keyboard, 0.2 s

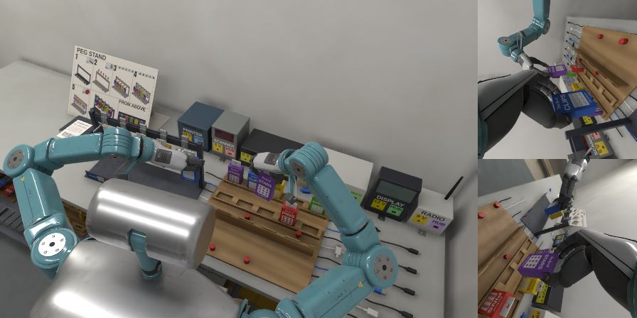R 115 702 655, 15 92 37, -85 -7 52, 48, tips 15 15 124, 21 78 125, 4 78 125. L -116 702 697, 36 69 63, -91 12 39, 48, tips 15 -15 124, 21 -78 125, 4 -79 125. Base. Camera 948, 3 70 72, 100 -5 0

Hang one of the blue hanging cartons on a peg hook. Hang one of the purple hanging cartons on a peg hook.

R> x15 L> x14 B -13 35 5.1
